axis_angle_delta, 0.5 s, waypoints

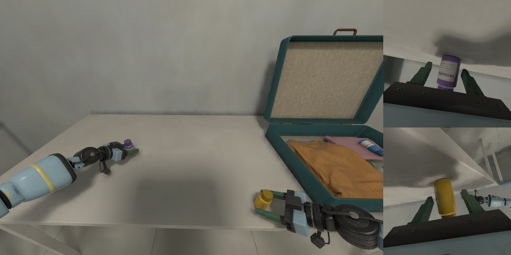R 433 -253 42, 51 70 -50, -81 59 1, 69. L 719 332 32, 76 -43 -49, 49 87 0, 71. Base. Head 0 34. Camera 205 0 522, 82 0 -57, 0 -100 0

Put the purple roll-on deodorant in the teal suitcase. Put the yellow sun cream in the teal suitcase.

right position: 0.1 0.2 -0.1; rotation: 1.00 -0.05 -0.05 0.5; gripper: 6.3
left position: 0.1 -0.1 -0.1; rotation: 0.63 -0.39 0.68 0.1; gripper: 6.5
base: 0.0 0.0 0.0
